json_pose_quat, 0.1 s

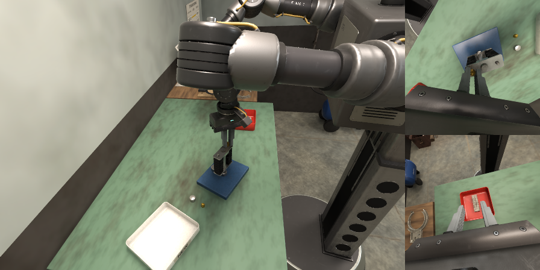R 482 -154 181, -64 -8 -77, -12 99 0, 36. L 430 188 157, 0 0 -100, 79 61 0, 11. Camera 299 743 640, 29 -73 -62, -94 -32 -7
{"right": {"position": [0.482, -0.154, 0.181], "rotation": [0.341, 0.057, -0.938, 0.022], "gripper": 0.036}, "left": {"position": [0.430, 0.188, 0.157], "rotation": [0.001, 0.441, 0.897, 0.002], "gripper": 0.011}}

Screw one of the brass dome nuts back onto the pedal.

{"right": {"position": [0.483, -0.154, 0.181]}, "left": {"rotation": [0.001, 0.449, 0.894, 0.002], "gripper": 0.000}}
